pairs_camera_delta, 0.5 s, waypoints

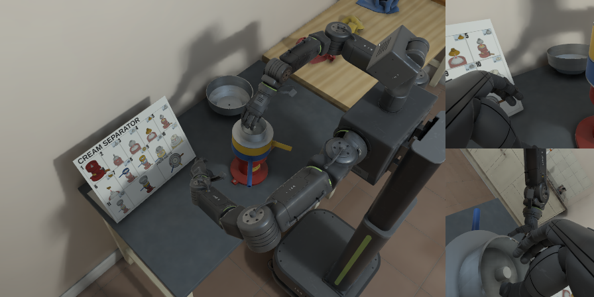R 112 -89 1371, -17 61 77, -56 59 -59, 34, tips 13 16 105, 18 63 106, 4 63 106, -10 63 102, -23 65 92. L -46 77 1414, 39 11 91, 58 74 -34, 64, tips 13 -1 104, 19 -78 105, 5 -78 105, -8 -34 56, -18 -32 50. Base. Camera 2117, 0 -60 -80

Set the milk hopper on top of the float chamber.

R: position x=+7 y=-51 z=-24 rotation rx=-0.5 ry=+0.4 rz=+3.5 grip=-1 thumb thumb_x=-1 thumb_y=+0 thumb_z=+0 index index_x=+0 index_y=+0 index_z=+0 middle middle_x=+0 middle_y=+0 middle_z=+0 ring ring_x=+0 ring_y=+0 ring_z=+0 little little_x=+0 little_y=+0 little_z=+0 | L: position x=+0 y=+0 z=+0 grip=-1 thumb thumb_x=-1 thumb_y=+0 thumb_z=+0 index index_x=+0 index_y=+0 index_z=+0 middle middle_x=+0 middle_y=+0 middle_z=+0 ring ring_x=+0 ring_y=+0 ring_z=+0 little little_x=+0 little_y=+0 little_z=+0 | base forward=+0 left=+0 turn_left=+0.0
